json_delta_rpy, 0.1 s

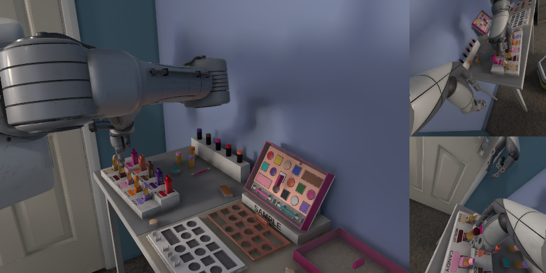R 469 275 84, 0 0 -100, 46 89 0, 19, tips 14 26 134, 16 75 135, 7 47 77, -11 44 69. L 524 501 161, 0 0 -100, -56 83 0, 14, tips 15 -29 135, 17 -73 135, 7 -47 80, -11 -43 71. Camera -79 -683 614, 64 66 -39, 71 -71 -3

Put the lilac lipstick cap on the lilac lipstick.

{"right": {"position": {"x": 0.1, "y": 0.0, "z": 8.0}, "grip": 0.20, "middle": {"middle_x": -1.0, "middle_y": 0.0, "middle_z": 0.4}}}
